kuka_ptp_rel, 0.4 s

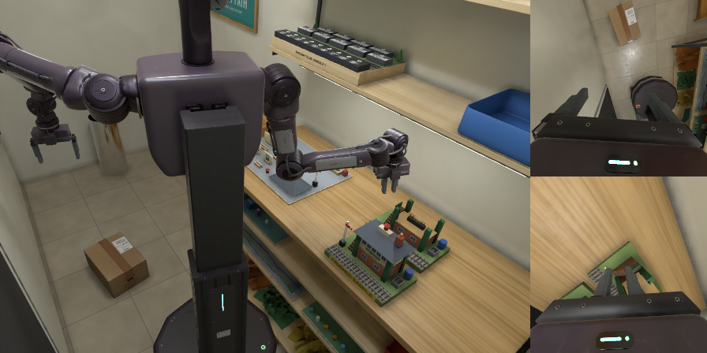R joints 6 10 110 102 -35 -102 -64, 2 -652 143, -2 -16 -99, -22 -96 16, 24. L joints -48 121 12 95 -48 17 119, 436 461 174, 0 0 -100, 0 -100 0, 110. Torso joints 860. Base. Camera -838 134 941, 76 -28 -59, -31 -95 5

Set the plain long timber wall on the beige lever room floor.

R: PTP_REL {A1 -0.29, A2 -10.09, A3 -10.44, A4 8.28, A5 7.45, A6 5.09, A7 19.58}
L: PTP_REL {A1 0.12, A2 -0.06, A3 -0.05, A4 0.10, A5 -0.04, A6 -0.06, A7 -0.01}
